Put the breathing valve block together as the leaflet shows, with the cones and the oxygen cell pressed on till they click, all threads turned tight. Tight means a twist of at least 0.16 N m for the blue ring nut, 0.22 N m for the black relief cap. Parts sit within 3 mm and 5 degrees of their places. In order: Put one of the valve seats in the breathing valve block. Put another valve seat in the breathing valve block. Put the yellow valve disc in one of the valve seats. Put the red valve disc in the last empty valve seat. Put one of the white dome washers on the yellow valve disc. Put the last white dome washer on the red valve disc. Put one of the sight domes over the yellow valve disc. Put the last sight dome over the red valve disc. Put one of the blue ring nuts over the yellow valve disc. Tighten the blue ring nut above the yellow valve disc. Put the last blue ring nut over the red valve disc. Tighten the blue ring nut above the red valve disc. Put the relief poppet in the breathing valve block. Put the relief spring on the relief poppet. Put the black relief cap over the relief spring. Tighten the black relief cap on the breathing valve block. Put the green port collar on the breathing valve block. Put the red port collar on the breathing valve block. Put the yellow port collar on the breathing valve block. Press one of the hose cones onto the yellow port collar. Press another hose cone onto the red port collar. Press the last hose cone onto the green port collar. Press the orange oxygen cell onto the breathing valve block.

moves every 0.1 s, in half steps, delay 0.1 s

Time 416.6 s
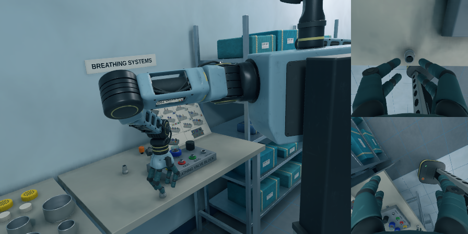C515 R641560524500600500526500404112t519434631i519566631m481566631r481434631e702517480 L484622455500600500575500566035t519526631i519475631m481475631r481525631e471524393

L500528497
L500516497
hold
L501500499
Lt500495500i500505500m500505500r500495500
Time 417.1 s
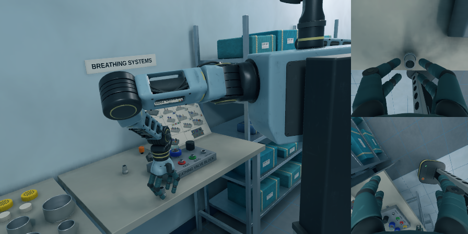C515 R641560524500600500526500404112t519434631i519566631m481566631r481434631e702517480 L483626455500600500575500566035t519526631i519475631m481475631r481525631e470524395

hold
Li500505500m500505500r500495500
L501500499t500496500i500505500m500505500r500495500
Lt500496500i500505500m500505500r500495500
Lt500496500i500505500m500505500r500495500
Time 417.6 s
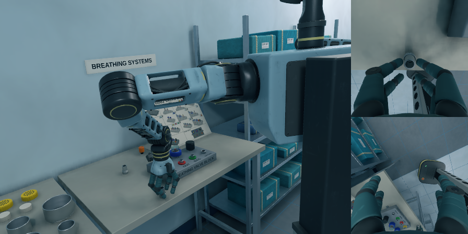C515 R641560524500600500526500404112t519434631i519566631m481566631r481434631e702517480 L484626455500600500575500566021t519519631i519481631m481482631r481518631e470524395

Lt500496500i500505500m500505500r500495500
Lt500501500i500501500m500505500r500495500
Lt500501500m500505500r500495500
Li500500499m500505500r500495500
Lm500505500r500495500
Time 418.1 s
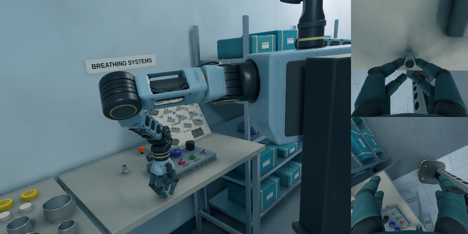C515 R641560524500600500526500404112t519434631i519566631m481566631r481434631e702517480 L484626455500600500575500566020t519519631i519483631m481489631r481511631e470524395

Lm500505500r500495500
Lm500505500r500495500
Lt500499500i500501500m500501500r500499500
Lt500495498i500507498m500506497r500495497
Lt500492497i500512496m500511494r500490494
Lt500491497i500514495m500513494r500488494
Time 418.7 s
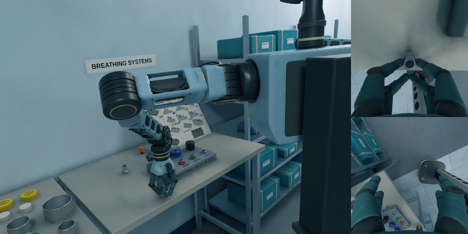C515 R641560524500600500526500404112t519434631i519566631m481566631r481434631e702517480 L484626455500600500575500566018t519517631i519483631m481494631r481507631e470524395

hold
hold
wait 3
L503482503
L504464513
L508448547
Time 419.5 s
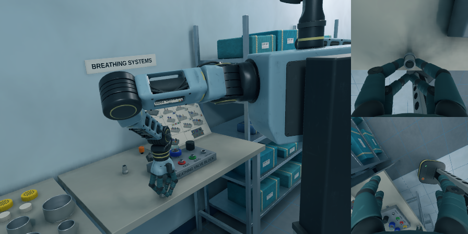C515 R641560524500600500526500404112t519434631i519566631m481566631r481434631e702517480 L484625455500600500575500566016t519516630i519484631m481495630r481506630e470524395

L515442582
L520440611
L523442626
L525446627
L523450623
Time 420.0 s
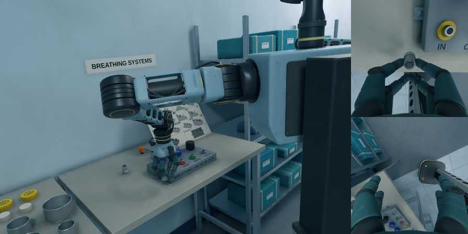C515 R641560524500600500526500404112t519434631i519566631m481566631r481434631e702517480 L487613474500600500575500566016t519516630i519484631m481495630r481506630e467528410

L520460597
L515470570
L509484537
L504492515
hold
